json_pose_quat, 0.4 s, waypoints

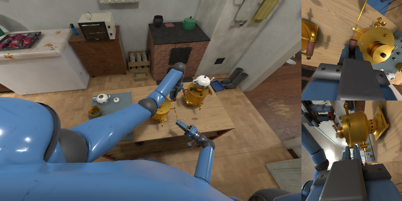R 441 -94 164, 47 88 0, 0 0 -100, 12. L 601 -23 232, -22 -2 -97, -59 80 12, 20. Base. Head 14 56. Camera 100 18 881, 55 14 -83, 25 -97 0
{"right": {"position": [0.441, -0.094, 0.164], "rotation": [0.686, -0.686, 0.171, -0.172], "gripper": 0.012}, "left": {"position": [0.601, -0.023, 0.232], "rotation": [0.111, 0.317, -0.942, -0.024], "gripper": 0.020}, "base": [0.000, 0.000, 0.000], "head": [0.251, 0.971]}

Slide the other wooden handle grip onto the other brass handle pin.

{"right": {"position": [0.440, -0.094, 0.164], "gripper": 0.000}, "left": {"position": [0.586, -0.043, 0.202], "rotation": [0.119, 0.209, -0.969, -0.062], "gripper": 0.000}, "base": [0.000, -0.001, -0.001]}
